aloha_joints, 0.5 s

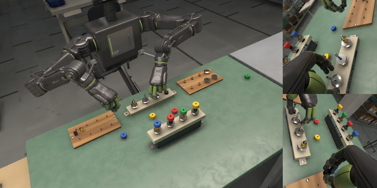R joints 75 65 -51 105 90 -80 1, 478 -277 103, -1 0 -100, 79 62 -1, 6, tips 14 37 124, 24 57 125, 6 57 124, -10 43 56, -22 42 51. L joints 99 24 -91 100 81 -57 29, 482 -45 56, 1 -1 -100, -62 78 -2, 41, tips 15 -19 124, 24 -74 125, 6 -75 125, -10 -41 60, -22 -40 55. Torso joints 277. Base. Camera 1113 -468 743, -65 35 -67, 55 83 -10
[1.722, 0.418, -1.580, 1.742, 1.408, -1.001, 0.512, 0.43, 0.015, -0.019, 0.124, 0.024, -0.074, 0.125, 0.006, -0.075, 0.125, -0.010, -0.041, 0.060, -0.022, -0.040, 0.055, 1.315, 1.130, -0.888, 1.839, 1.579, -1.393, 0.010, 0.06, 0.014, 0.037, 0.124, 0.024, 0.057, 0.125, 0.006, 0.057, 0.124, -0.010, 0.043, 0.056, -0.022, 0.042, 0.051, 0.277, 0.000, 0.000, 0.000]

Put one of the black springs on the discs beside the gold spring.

[1.802, 0.531, -1.498, 1.720, 1.582, -1.095, 0.349, 0.42, 0.015, -0.019, 0.124, 0.024, -0.075, 0.125, 0.006, -0.074, 0.125, -0.010, -0.041, 0.066, -0.022, -0.040, 0.059, 1.407, 0.853, -0.955, 1.926, 1.412, -1.466, 0.347, 0.00, 0.018, 0.052, 0.118, 0.021, 0.046, 0.121, 0.005, 0.052, 0.122, -0.011, 0.043, 0.056, -0.021, 0.042, 0.051, 0.277, 0.000, 0.000, 0.000]
